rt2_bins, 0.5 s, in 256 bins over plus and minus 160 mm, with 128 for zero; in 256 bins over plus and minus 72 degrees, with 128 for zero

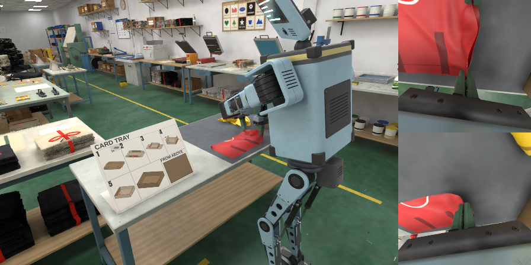R 442 -126 850, -37 6 -93, -2 -100 -5, 2. L 306 -125 850, 0 4 -100, -14 -99 -4, 2. Base. Camera -525 1045 1474, 72 -58 -40, -64 -76 -5

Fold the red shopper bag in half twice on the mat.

0 127 154 170 129 123 128 245 126 154 168 123 125 130 255 128 128 128
